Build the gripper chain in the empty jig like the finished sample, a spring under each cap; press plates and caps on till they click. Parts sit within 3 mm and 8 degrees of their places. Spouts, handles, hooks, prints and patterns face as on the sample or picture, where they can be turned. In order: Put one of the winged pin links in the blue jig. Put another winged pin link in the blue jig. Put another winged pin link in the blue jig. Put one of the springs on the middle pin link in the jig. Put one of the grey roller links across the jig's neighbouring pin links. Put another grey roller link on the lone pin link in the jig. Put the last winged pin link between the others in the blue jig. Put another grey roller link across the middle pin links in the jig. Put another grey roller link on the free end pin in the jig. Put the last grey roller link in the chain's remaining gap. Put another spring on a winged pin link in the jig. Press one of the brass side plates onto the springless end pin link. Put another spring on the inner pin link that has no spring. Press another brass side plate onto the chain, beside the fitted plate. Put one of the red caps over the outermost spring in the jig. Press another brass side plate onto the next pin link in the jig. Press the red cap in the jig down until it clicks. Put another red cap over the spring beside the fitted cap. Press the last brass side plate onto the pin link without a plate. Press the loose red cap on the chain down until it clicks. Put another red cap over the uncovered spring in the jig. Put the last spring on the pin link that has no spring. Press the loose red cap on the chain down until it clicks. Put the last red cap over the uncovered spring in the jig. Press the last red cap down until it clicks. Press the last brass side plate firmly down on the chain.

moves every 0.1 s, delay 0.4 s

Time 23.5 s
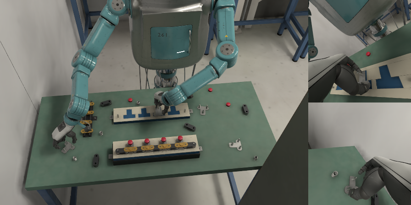C551 R400782419500600500410500457034t515513624i516580625m506543574e415737503 L505783469493600495559500419024t514480624i515426625m506455563e574713487

R500514500 L501501501
R500514500 L500502501e498506502
R501512500 L500502500e500508502
R501508500t500503500i500497500 L500502500e500507502
R500504500t500508500i500495500 L499501499e499505502
Rt500510500 L499500498e498505502
Rt500504500i500495500 L500501500500501500500e500505502
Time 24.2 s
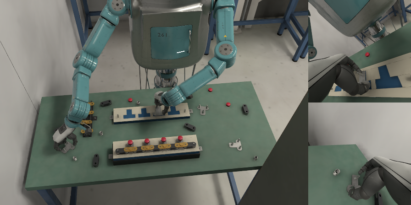C551 R400787419500600500410500457034t515513624i516580625m506543574e417738503 L505783470495600496556500417024t514480624i515426625m506455563e573714488

Rt500499500i499500500 L503501500t501489498e503505502
Rt500501500i500496500m500500499 L503501501
Rt500507499i500493499m500500497 L501501503
Rt501511498i501490498 L498501503
Rm500500497 L497501501
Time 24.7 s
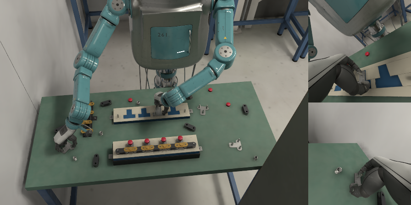C551 R400789419500600500410500457026t515520624i516576625m506543574e417739503 L505784469494600496556500417024t514480624i515426625m506455563e573717489

Rt500511498i501490498m500500497 L497500499
Rm500500497 L499500498
Rm500500497
Rm500500497 L501501500
hold
